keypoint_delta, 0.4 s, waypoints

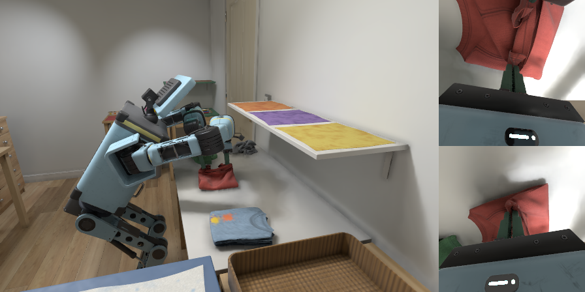R 33 507 1188, 8 99 -7, 15 -8 -99, 5. L -90 509 1168, 23 97 -5, 14 -8 -99, 3. Base. Camera 598, 0 33 95, 100 1 0

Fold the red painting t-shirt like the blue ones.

R498507529504498469502494479 L495506529504494469503500477 B500500500
